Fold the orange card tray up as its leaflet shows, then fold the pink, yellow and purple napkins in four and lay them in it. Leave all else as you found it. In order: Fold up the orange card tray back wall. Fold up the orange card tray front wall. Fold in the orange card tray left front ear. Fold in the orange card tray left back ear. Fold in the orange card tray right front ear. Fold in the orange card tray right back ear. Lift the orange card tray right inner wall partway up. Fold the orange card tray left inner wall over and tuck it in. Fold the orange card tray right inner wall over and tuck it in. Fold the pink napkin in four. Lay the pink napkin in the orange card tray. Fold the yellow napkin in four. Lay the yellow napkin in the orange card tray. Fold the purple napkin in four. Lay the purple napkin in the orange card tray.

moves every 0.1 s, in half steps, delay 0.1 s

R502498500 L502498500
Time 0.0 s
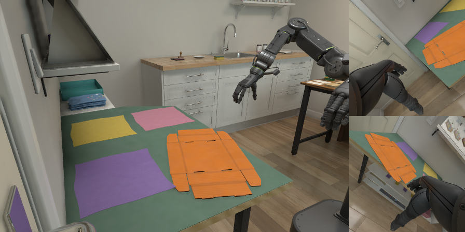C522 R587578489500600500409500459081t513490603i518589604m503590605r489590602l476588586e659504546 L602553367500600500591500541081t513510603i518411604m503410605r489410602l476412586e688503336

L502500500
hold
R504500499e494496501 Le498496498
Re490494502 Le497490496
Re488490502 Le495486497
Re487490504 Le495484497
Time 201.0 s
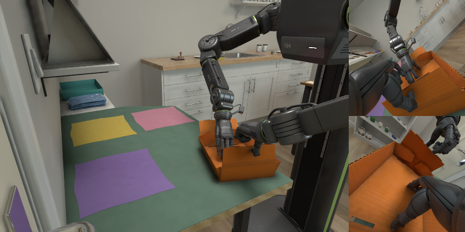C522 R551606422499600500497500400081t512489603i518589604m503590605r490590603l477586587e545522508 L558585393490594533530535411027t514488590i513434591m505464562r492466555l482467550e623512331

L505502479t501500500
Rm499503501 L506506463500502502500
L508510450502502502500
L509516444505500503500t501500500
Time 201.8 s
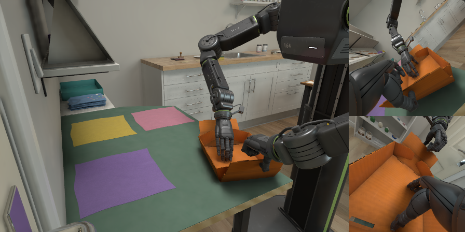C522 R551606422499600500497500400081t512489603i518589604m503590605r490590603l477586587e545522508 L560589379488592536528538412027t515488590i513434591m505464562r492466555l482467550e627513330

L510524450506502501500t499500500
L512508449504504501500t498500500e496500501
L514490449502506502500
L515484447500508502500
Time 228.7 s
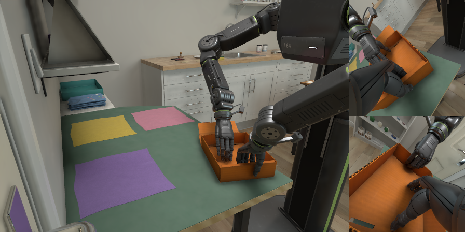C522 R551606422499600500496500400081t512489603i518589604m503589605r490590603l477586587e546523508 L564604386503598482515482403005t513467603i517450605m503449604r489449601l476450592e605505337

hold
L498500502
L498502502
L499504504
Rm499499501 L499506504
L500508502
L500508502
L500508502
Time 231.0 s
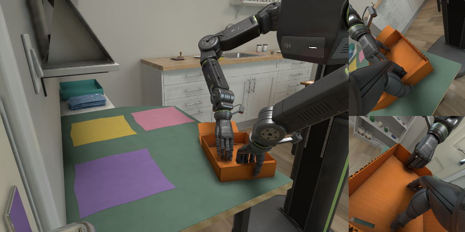C522 R551606422499600500496500400081t512489603i518589604m503590605r490590603l477586587e546522508 L564604386503598482515482403006t513468603i518450604m504450604r489450602l476450592e605506337

hold
R500498500500500500500 Lt500492498i500502500
R500494502504500499500
R502488502506500499500
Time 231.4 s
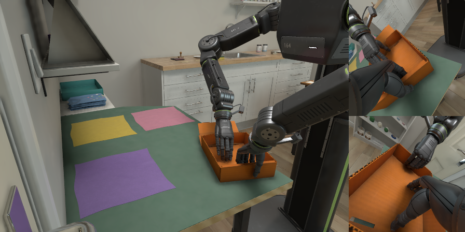C522 R551606422499600499496499400081t512489603i518589604m504590606r490590603l477586587e546523508 L564604386503598483515482403006t513469603i518450605m504449604r489450602l476450592e605506337

R502468502508500499500m499498500 L502502500t501491497i500504499m500502499l501501500
R502450498m500501499
R495444483502496500500
R490448467502494500500m500502499 Ll500501500
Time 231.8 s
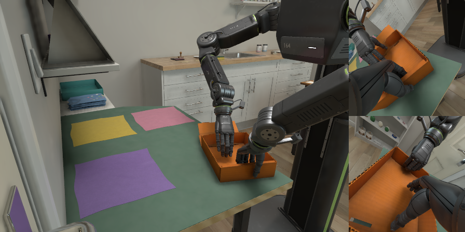C522 R551601422500600503496503400081t512489603i518589604m503588606r490590603l477586587e544519508 L564604386503598483515482403006t513468604i518450605m504449604r489449602l477451592e605506337

R486454456502490500500m500501499
R484458452502490500500
R483458450502490500500
R485460448502490500500
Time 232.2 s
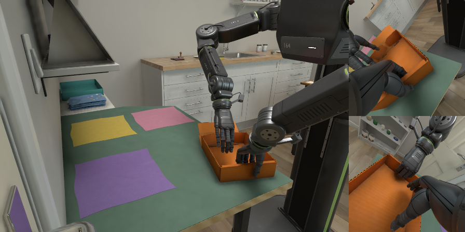C522 R548593414500600504502504400081t512489603i518589604m503590605r490590603l477586587e541511501 L564604386503598483515482403006t513468604i518450605m504449604r489449602l477451592e605506337

R487464445502492500500e502482451
R488472443500492500500
R490486441
R492500441
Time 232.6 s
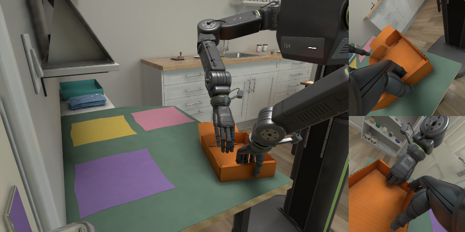C522 R545587405500600505507505400081t512489603i518589604m503590605r490590603l477586587e541506492 L564604386503598483515482403006t513468604i518450605m504449604r489449602l477451592e605506337

R494512454500500500500
R498520474
R498516490
Lr500502499
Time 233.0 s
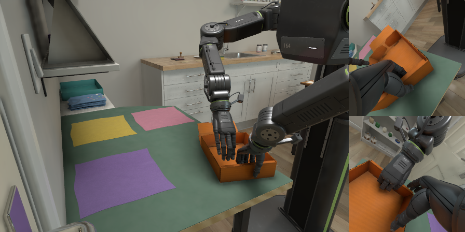C522 R544589397501600505507505400081t512489603i518589604m503590605r490590603l477586587e543509484 L564604386503598483515482403006t513468604i518450605m504449604r489449602l477451592e605506337

hold
hold
R503502504
R502504502
R502506502
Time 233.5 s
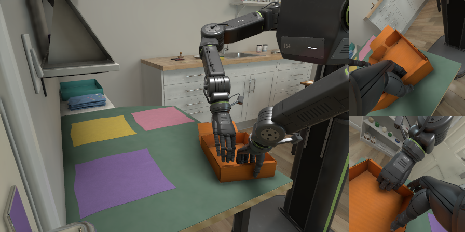C522 R544590397500600505507505400081t512489603i518589604m503590605r490590603l477586587e544510484 L564604386503598483515482403006t513468604i518450605m504449604r489450602l477451592e605506337

R502506502
R502506502
R502506502
R502506502
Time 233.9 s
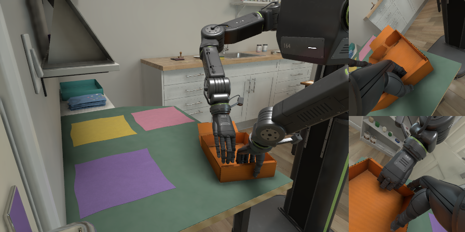C522 R544591397500600505507505400081t512489603i518589604m503590605r490590603l477586587e544511483 L564604386503598483515482403006t513468604i518450605m504449604r489450602l477451592e605506337

R502506502
R502506502
R502506502
R502508502
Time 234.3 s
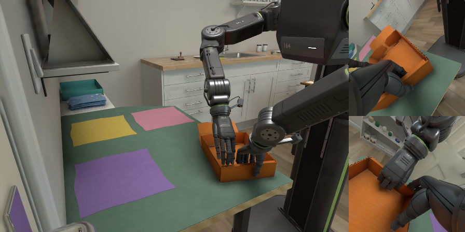C522 R544592397500600505507505400081t512489603i518589604m503590605r490590603l477586587e544512483 L564604386503598483515482403006t513468604i518450605m504449604r489450602l477451592e605506337

R502498502500500500500 L500498502
hold
R500498502
hold
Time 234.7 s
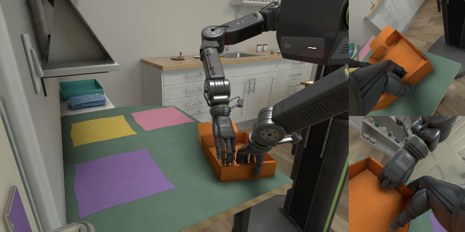C522 R544592397500600504507504400081t512489603i518589604m503590605r490590603l477586587e544512483 L564604386503598483515482403006t513468604i518450605m504449604r489450602l477451592e605506337

L502500502
hold
R503500504
R503504504
R503508504
R503512504m501499501
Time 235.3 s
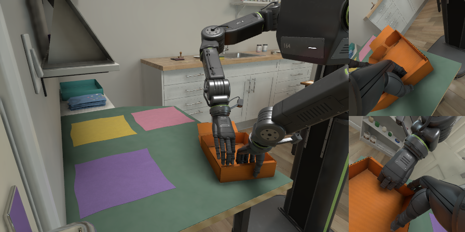C522 R544592397500600504507504400081t512489603i518589604m503590605r490590603l477586587e544512483 L564604386503598483515482403006t513468604i518450605m504449604r489450602l477451592e605506337

R503512504
R503514504
Rm501498502
hold
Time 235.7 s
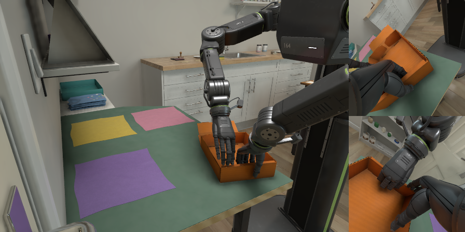C522 R544593397500600503507503400081t512489603i518589604m503591604r490590603l477586587e545513484 L564604386503598482515482403006t513468604i518450605m504449604r489450602l477451592e605506337

hold
R503514504
hold
hold
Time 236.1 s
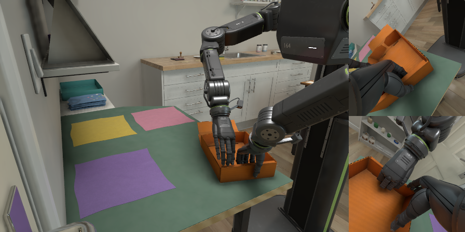C522 R544593396500600502507502400081t512489603i518589604m503590605r490590603l477586587e545513484 L564604386503598482516482403006t513469604i518450605m504450604r489450602l477451592e605506337

Rm501497502
hold
R503514506
Rm501497503
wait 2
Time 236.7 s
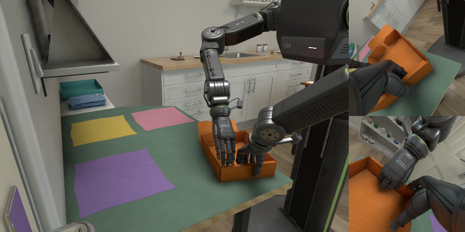C522 R544593396500600501507501400081t512489603i518589604m503590605r490590603l477586587e545514484 L564604386503598482516482403006t513469604i518450605m504450604r489450602l477452592e605506337

Li499503499m499501500
Rm501496502 Lt501487495i499505498m499502500r501502499
R503510506 Lt502483493i499507497m500504499r501503499l500501500
R501506506 Li500508497
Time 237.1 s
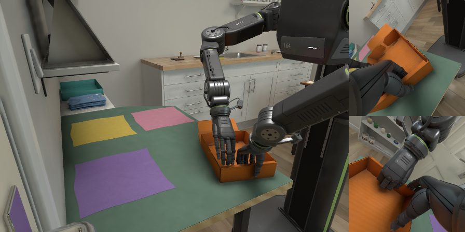C522 R544593396500600501507501400081t512489603i518589604m503591605r490590603l477586587e545514484 L564604386503598482516482403006t513469604i518450605m503450604r489450602l477452592e605506337

R501504506m501496502
R501502508
R502502510 Li499507498
hold
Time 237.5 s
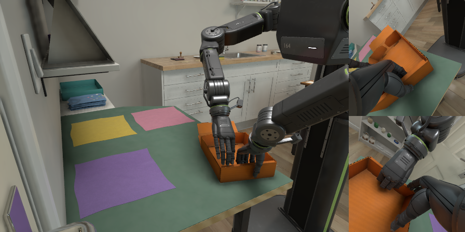C522 R543592397500600502507502400081t512489603i518589604m504590606r490590603l477586587e544513484 L564604386503598483515482403005t513468603i518450605m503450604r490450601l477452592e605506337

Rm500495501
R503504508m500494500
hold
Rm501493500
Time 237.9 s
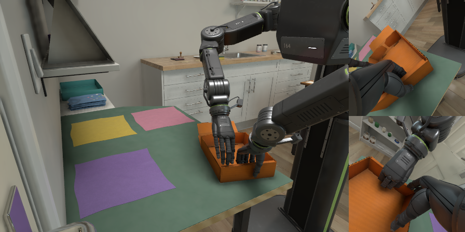C522 R544592397500600503507503400081t512489603i518589604m503592605r490590603l477586587e544513484 L564604386503598483515482403005t513468603i518450605m503450604r490450602l477452592e605506337

hold
R501504504m501492501
R501510504m500494501
R500512502m499502500
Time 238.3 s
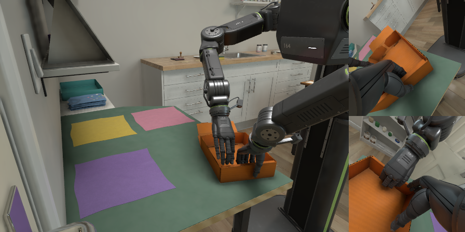C522 R544593398500600504507504400081t512489603i518589604m504585606r490590603l477586587e544513484 L564604386503598483515482403005t513468603i518450605m503450604r490450602l477452592e605506337

R502514502m499505499
R503516504
R503518504
hold
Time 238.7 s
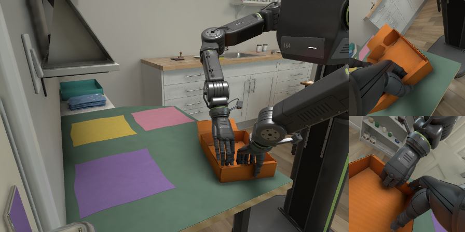C522 R544594398500600503507503400081t512489603i517591603m503589605r490590603l477586587e545514484 L564604386503598482515482403005t513468604i518450605m503450604r490451601l477452592e605506337

R500518502i501497501
R500518502
R501518504i501495502
R503518504i500494502
